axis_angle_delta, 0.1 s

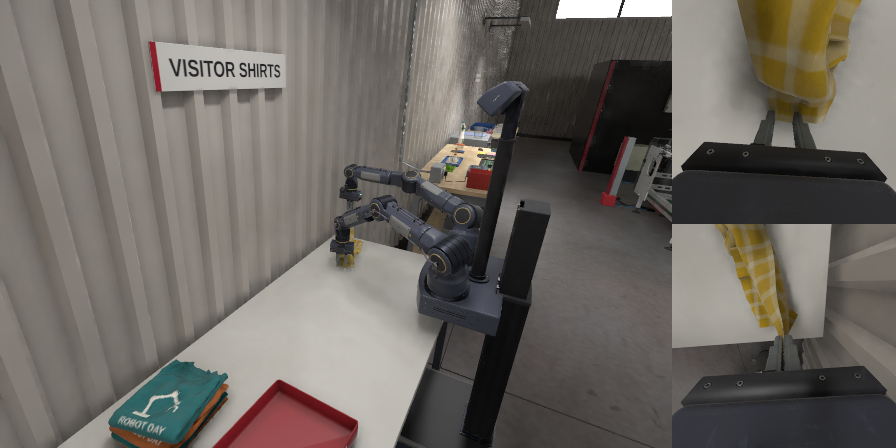R 674 -335 193, 0 0 -100, 100 0 0, 2. L 591 -83 13, 0 -1 -100, -97 -26 1, 25. Base. Camera -64 1339 889, 40 -83 -39, -89 -45 4

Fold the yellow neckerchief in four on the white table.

right position: 0.0 0.0 0.0; gripper: 0.2
left position: -0.1 0.0 -0.3; rotation: 0.95 0.28 -0.12 0.3; gripper: 2.0
